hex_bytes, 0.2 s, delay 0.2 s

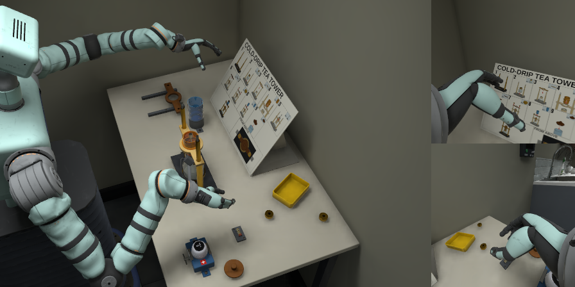R 20 1080 754, 54 65 53, 70 0 -71, 18, tips 13 18 104, 13 60 105, 5 36 62. L -28 973 1256, 65 64 -41, -53 0 -85, 81, tips 13 11 103, 18 -89 104, 3 -89 105. Base. Camera 2012, -1 75 67, 100 1 0

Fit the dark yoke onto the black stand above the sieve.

7F6817805806803806C9280080080080080080080080080080F8098128037F98040058008008008008008008008008008865E3946
